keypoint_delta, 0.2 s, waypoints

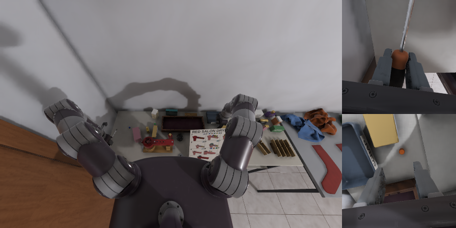R 394 851 466, 0 100 0, -10 0 -99, 50. L -466 848 310, -1 100 1, 98 1 -22, 27. Base. Head 0 56. Camera 1727, 0 83 56, 100 0 0

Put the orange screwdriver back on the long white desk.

R500500500502500500500500500 L499509501489500502510500498 B500500500 E499499
